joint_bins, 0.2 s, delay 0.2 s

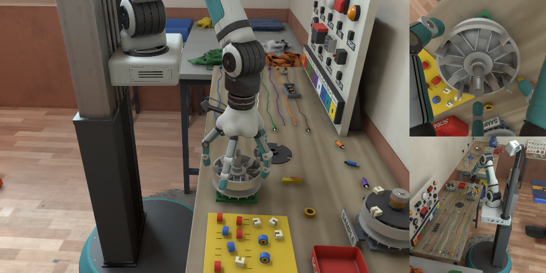R joints 57 28 115 0 37 -53, 320 -402 89, 0 -1 -100, 100 -6 0, 128, tips 0 -73 147, 113 -37 129, 42 58 147, -42 58 147, -113 -37 129. Torso joints 729. Base. Camera 235 -1089 565, 1 86 -51, 100 -1 0

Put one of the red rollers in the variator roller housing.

130 125 126 128 133 126 159 128 132 128 128 128 128 125 124 128 132 124 128 128 128 128 128 128 128 128
